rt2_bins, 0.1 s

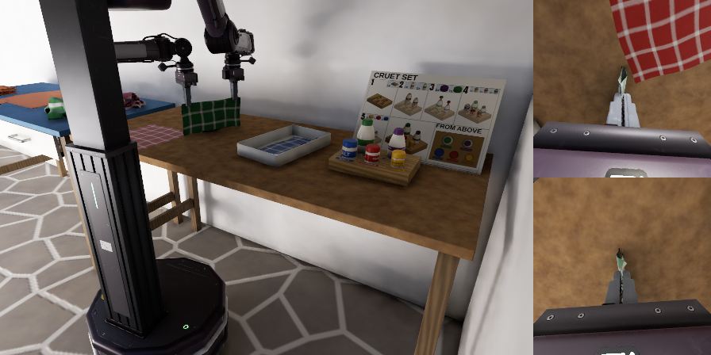R 529 -67 940, 0 0 -100, -56 -83 0, 2. L 359 48 938, 0 0 -100, 56 83 0, 2. Base. Camera -766 -825 1232, 83 39 -41, 42 -91 -1

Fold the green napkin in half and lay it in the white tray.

0 128 128 128 128 128 128 248 128 128 128 128 128 128 248 122 105 132
